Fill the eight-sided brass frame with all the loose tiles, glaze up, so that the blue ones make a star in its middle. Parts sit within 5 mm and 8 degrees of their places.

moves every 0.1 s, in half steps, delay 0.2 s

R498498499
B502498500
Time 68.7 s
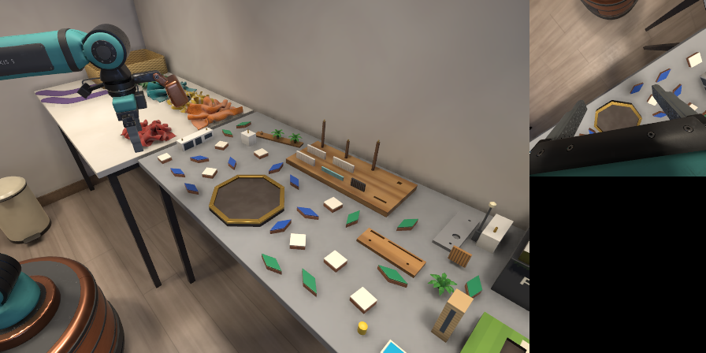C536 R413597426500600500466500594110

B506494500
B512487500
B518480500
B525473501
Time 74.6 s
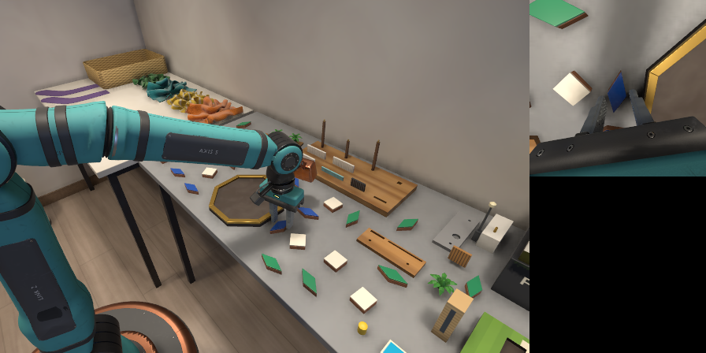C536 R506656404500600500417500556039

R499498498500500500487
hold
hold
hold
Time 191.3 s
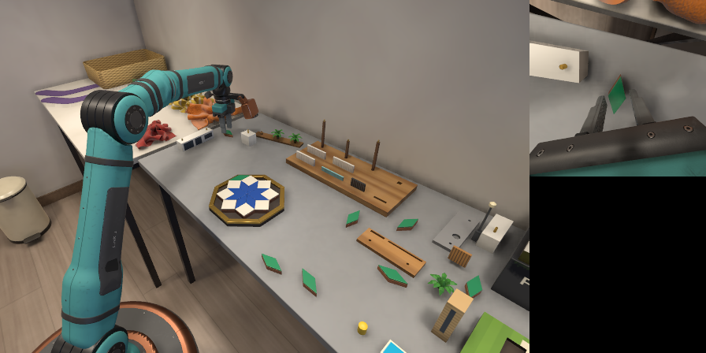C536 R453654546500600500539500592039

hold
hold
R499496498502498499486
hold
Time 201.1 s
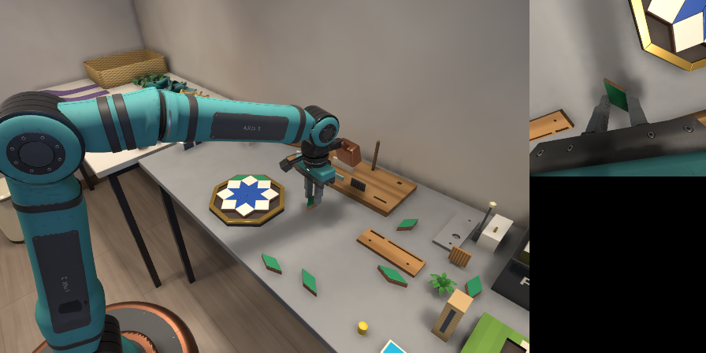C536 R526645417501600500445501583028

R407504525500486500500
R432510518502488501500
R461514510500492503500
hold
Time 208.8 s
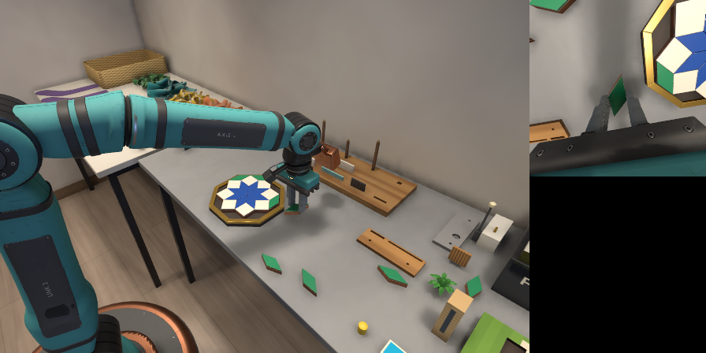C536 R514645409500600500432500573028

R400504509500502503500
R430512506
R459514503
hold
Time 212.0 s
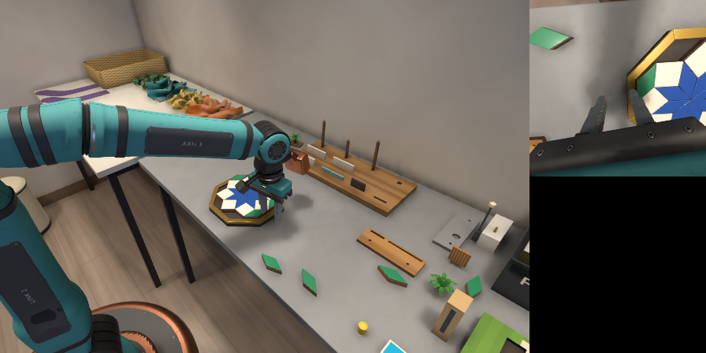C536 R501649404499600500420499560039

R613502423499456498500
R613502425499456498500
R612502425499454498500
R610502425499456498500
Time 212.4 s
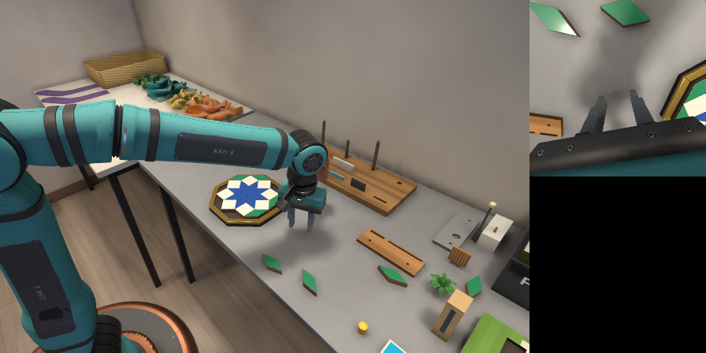C536 R521649391499600500407499536039

R612502425500456498500
R611502424498456498500
R613502426498454500500
R609502426498454500500
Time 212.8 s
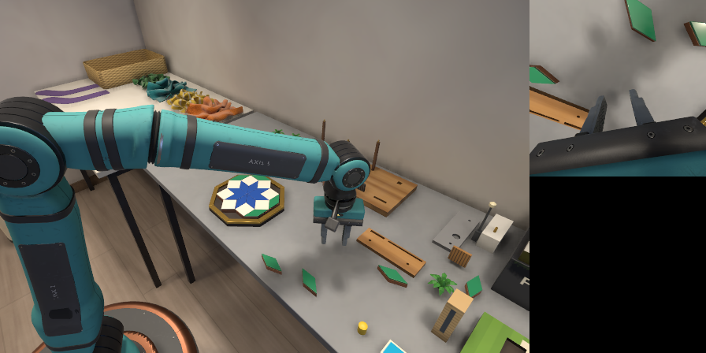C536 R540650378500600501401500510039

R604506431500456500500
R591508439500458498500
R569514455500464498500
R542516471499472498500
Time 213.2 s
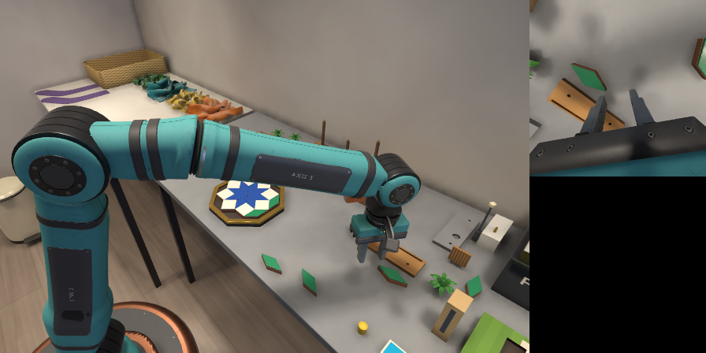C536 R560651365499600500401499483039

R519514487498484499500
R506506496
hold
hold
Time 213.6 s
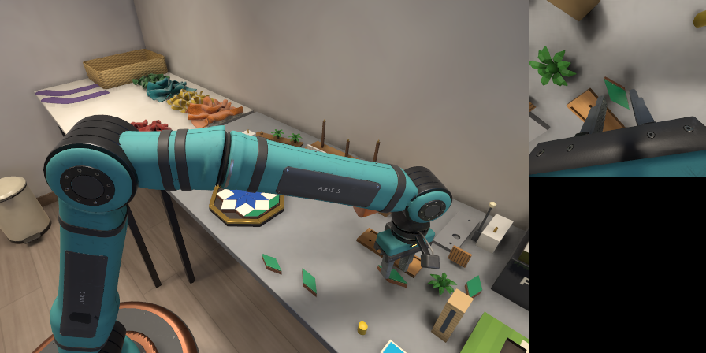C536 R569654359500600500406500465039

hold
hold
hold
R497496503
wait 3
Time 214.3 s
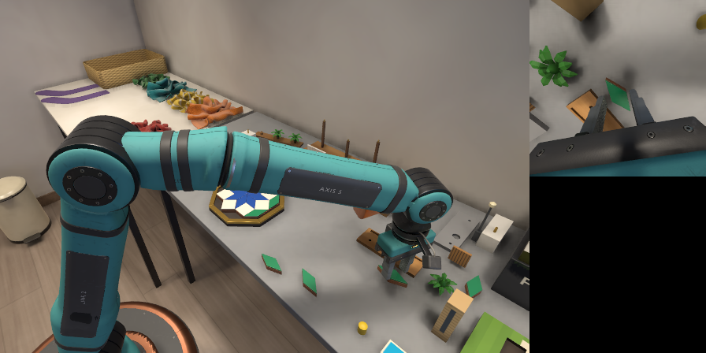C536 R570654359500600500407500464039

hold
R497504503
R494510504
R494512504
hold
R498502499
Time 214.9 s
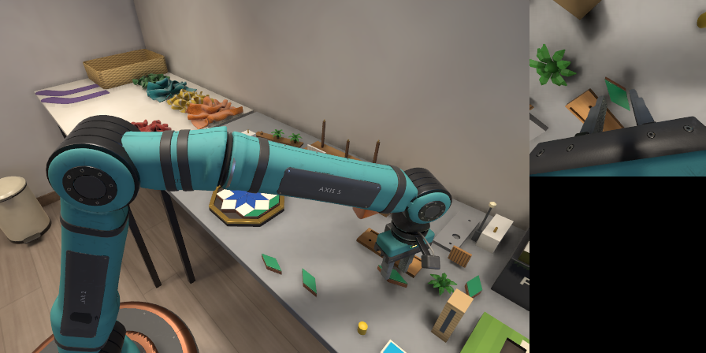C536 R569655359500600500407500465039

hold
R498498499500500500486
hold
hold
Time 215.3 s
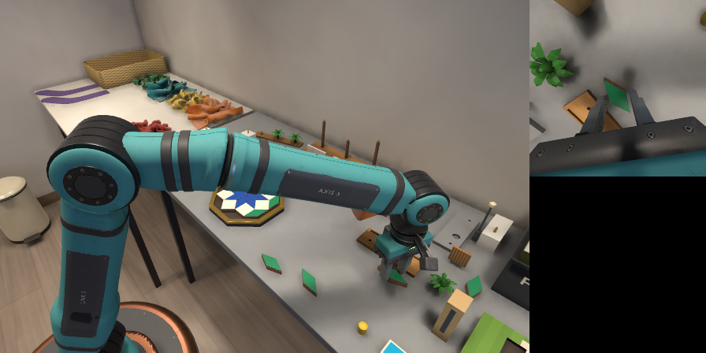C536 R569656360500600500407500464039

hold
R496488505500502500500
R489472511500504500496
R473456533501506498500
R451446559501510498500
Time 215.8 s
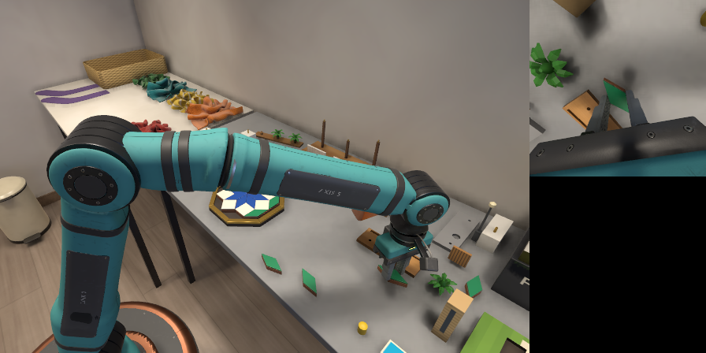C536 R569656360500600500406500465028

R432452584500512500500
R421462598500514500500
R415478603500514500500
R413486604500514500500
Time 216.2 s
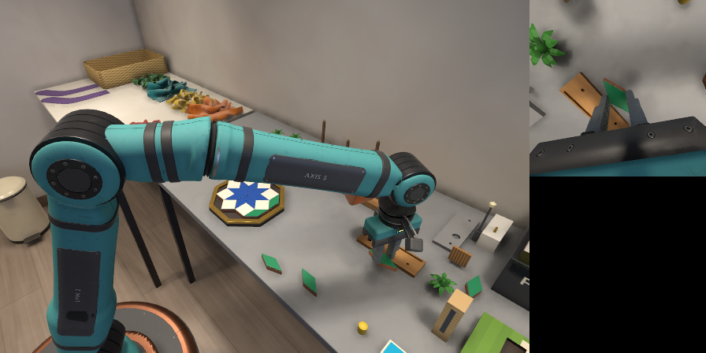C536 R562648368500600500405500470028

R412492605502514501500
R415494605502514500500
R415496606502514500500
R414496605502514500500
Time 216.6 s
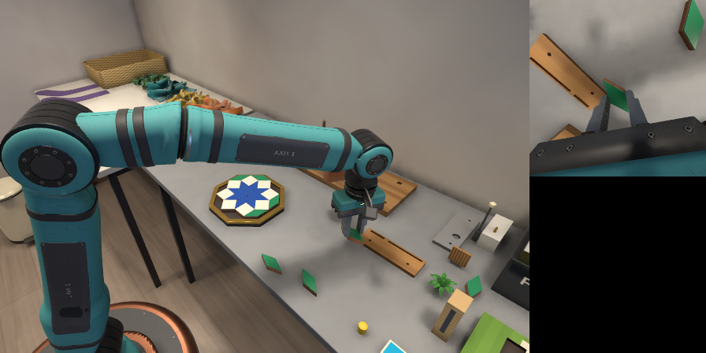C536 R548646385500600499402500478028

R414496605502514500500
R413496604502514500500
R415498604500514502500
R414498603500514502500
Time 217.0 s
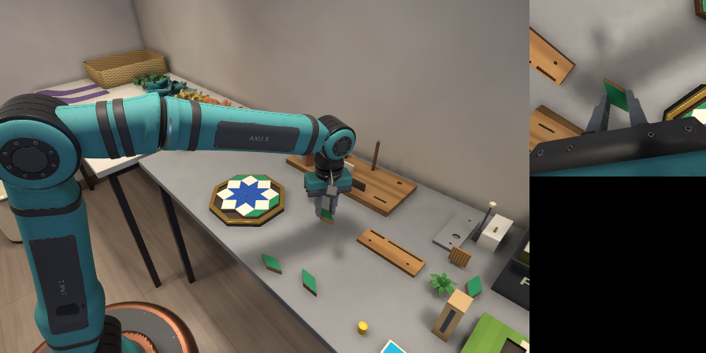C536 R534645404501600500401501486028

R414498603502514500500
R415496602502512500500
R417498600502512500500
R423500594502514500500
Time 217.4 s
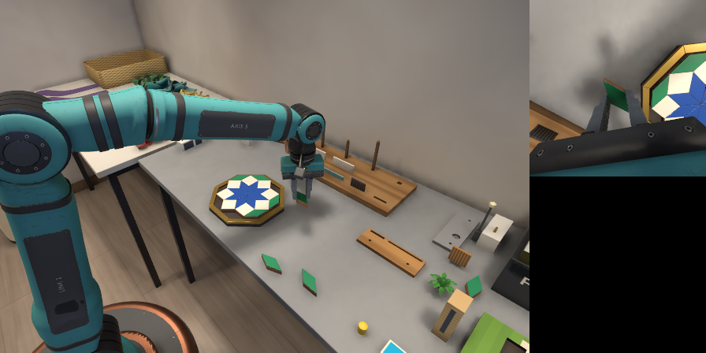C536 R519645422500600499400500495028

R437506575502514500500
R454510552502510500500
R475512529500506502500
R489508513
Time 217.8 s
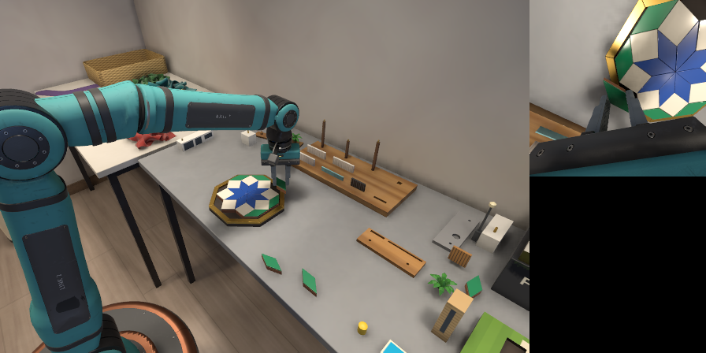C536 R506646438501600500400501503028

hold
hold
hold
hold
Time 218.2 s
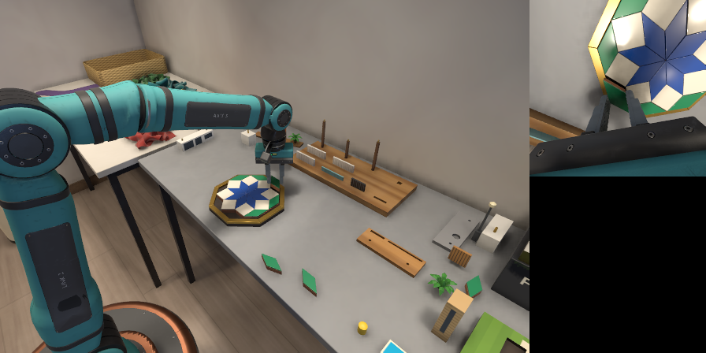C536 R503648442500600500400500506028

hold
R500498496
R502498494
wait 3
R498504498
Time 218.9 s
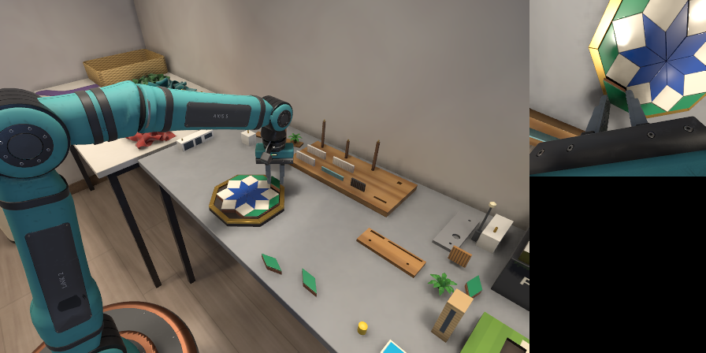C536 R503648442500600500400500506028

R498510498
R496514496
R494512496
R494512496
R496510498
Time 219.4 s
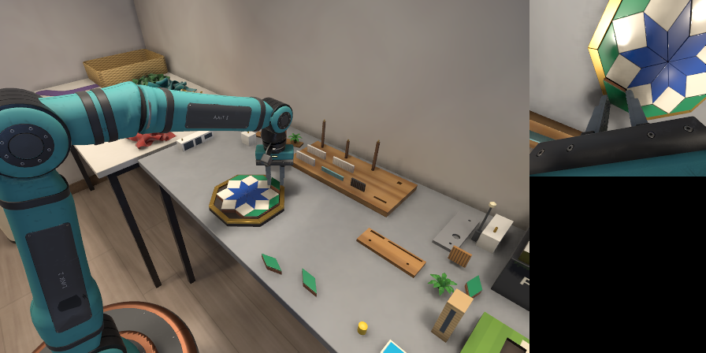C536 R503650442500600500400500506028

R500508498
hold
hold
hold
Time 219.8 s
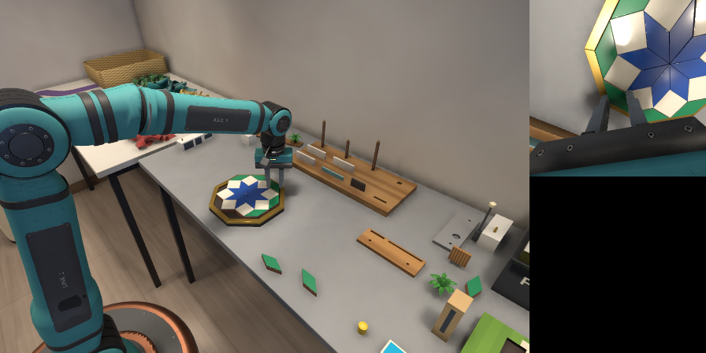C536 R502652441500600500400500506028

R498496498502500500510
R498498498502500500508
hold
hold
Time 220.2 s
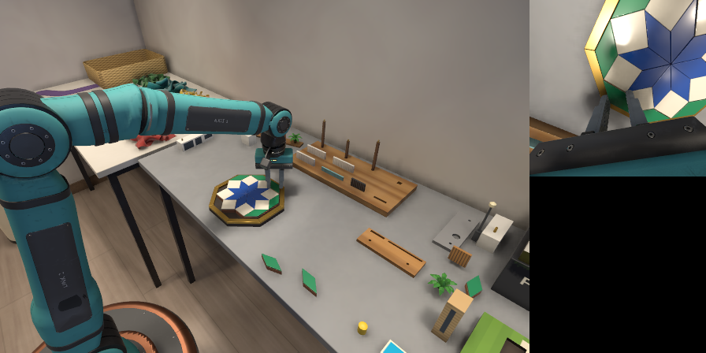C536 R502652441500600500400500506037

R502494496500500500503
R509484489
R525472478504502498500
R552470457506504498500
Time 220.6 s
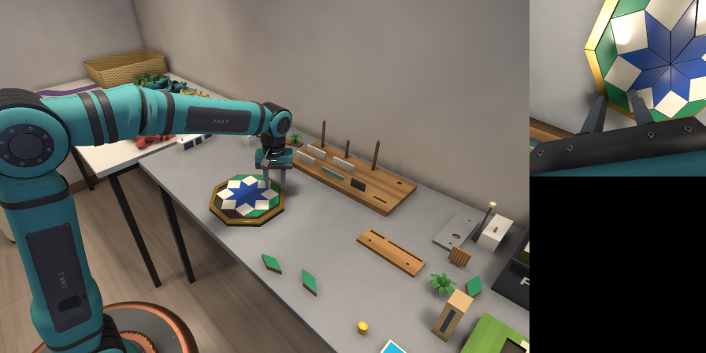C536 R502652441500600500400500506039

R576472435510506499500
R595482419510506499500
R600486416512508499500
R601488415510508497500
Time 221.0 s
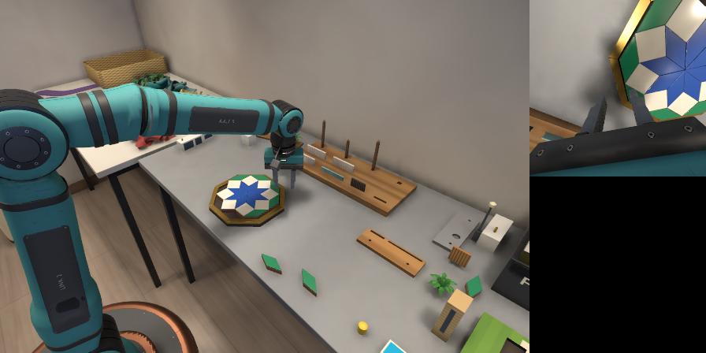C536 R512648434500600504400500508039

R600490416510506499500
R599490416510506497500
R601490417510506497500
R600490416510508497500
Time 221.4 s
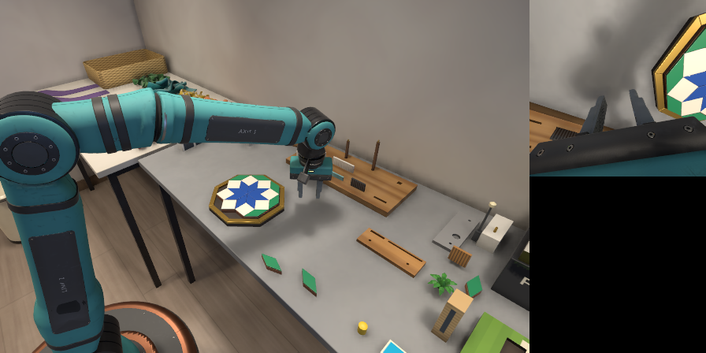C536 R529646420501599511401499512039

R599490417510506499500
R598490416510506498500
R598492417510506496500
R599490416510508496500
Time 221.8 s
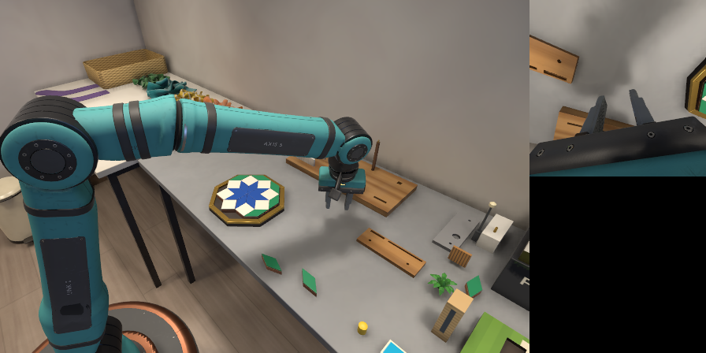C536 R547645405502598517401499516039

R600492415509508496500
R600490415509508496500
R599490416509506496500
R598490417509506496500
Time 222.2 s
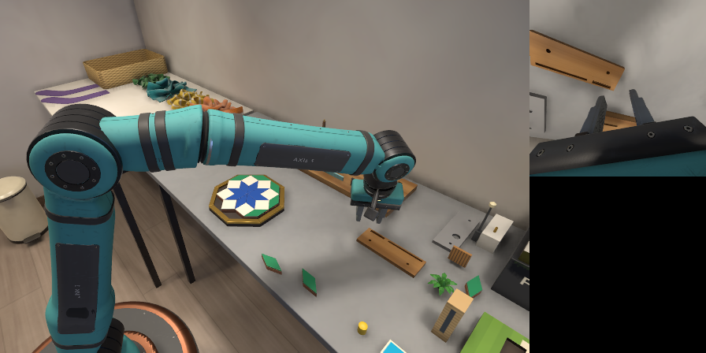C536 R564643391504597523402499520039

R599490415510506498500
R599492415510508498500
R599490416510508498500
R598490416509508496500
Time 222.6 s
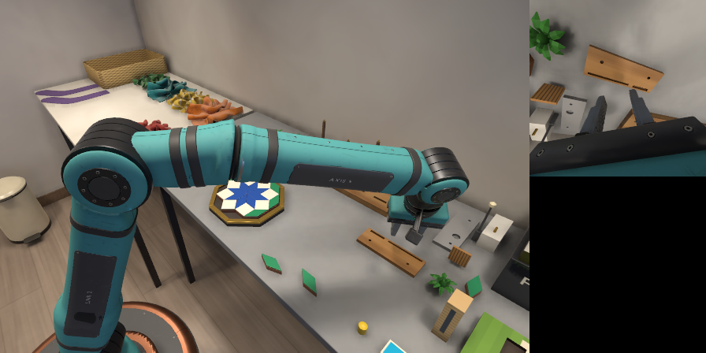C536 R582642376507596529403499524039

R597490417509506495500
R599496417511506495500
R594506422509506495500
R575534437507506496500
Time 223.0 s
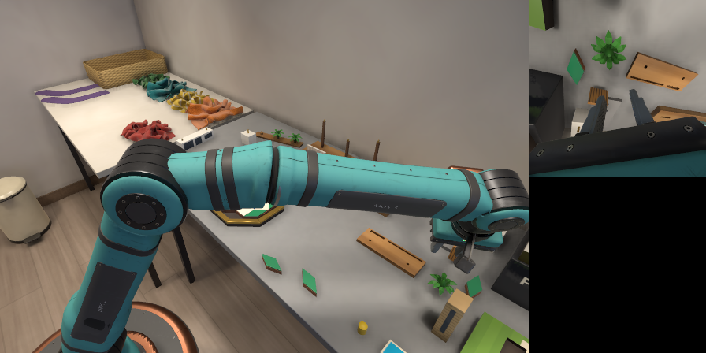C536 R599641362510593534404500528039

R551558456506504498500
R525562479
R509550491
R500526500
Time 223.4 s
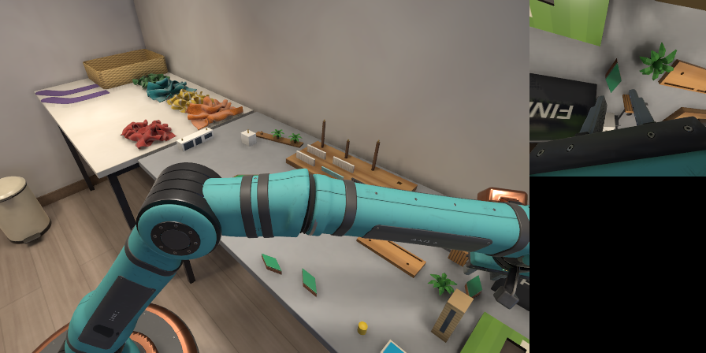C536 R612648351512592539405499531039

R496512501
hold
hold
R498496501
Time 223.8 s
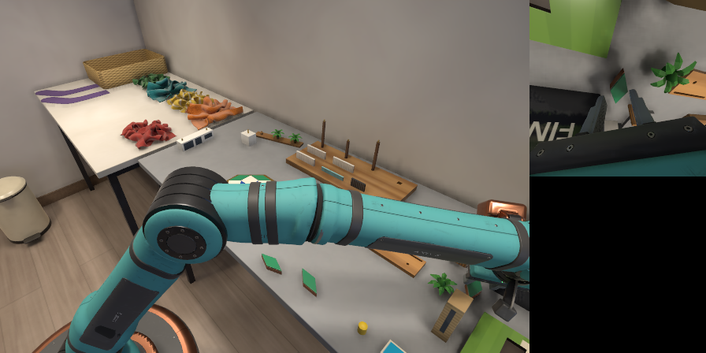C536 R612653350512591539405499531039

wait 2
R497496503
R497496505
hold
R497496503
hold
